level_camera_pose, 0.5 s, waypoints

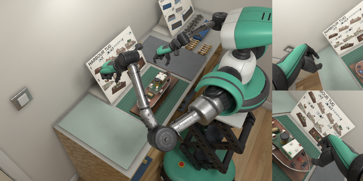R 153 997 1040, -1 100 -2, -96 -1 27, 35, tips 15 13 124, 15 81 125, 6 44 73, -10 40 65, -21 39 58. L -104 790 719, 1 100 0, 84 -1 -54, 9, tips 15 -30 124, 15 -64 125, 6 -43 74, -10 -40 66, -22 -39 59. Base. Camera 1155, 0 77 64, 100 0 0
R538749510499600498404499527035t500500500i500500500m500500500r500500500l500500500 L474697430501600500584499446009t500500500i500500500m500500500r500500500l500500500 B500500500

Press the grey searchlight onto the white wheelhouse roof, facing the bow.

R537754538499600498405498469034r500500501l500500501 L474698430501600500584499446009r500500499
